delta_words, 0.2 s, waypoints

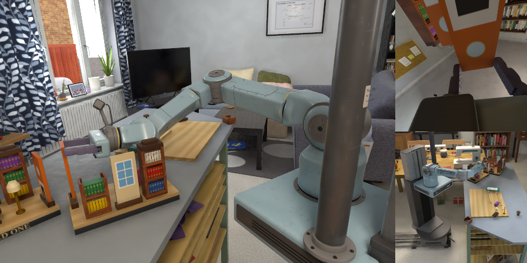R -329 225 616, -86 -8 -50, 50 0 -87, 54. Camera 393, -1 32 95, 100 4 0

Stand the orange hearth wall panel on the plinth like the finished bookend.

R down 4 tipaway 0 close 5
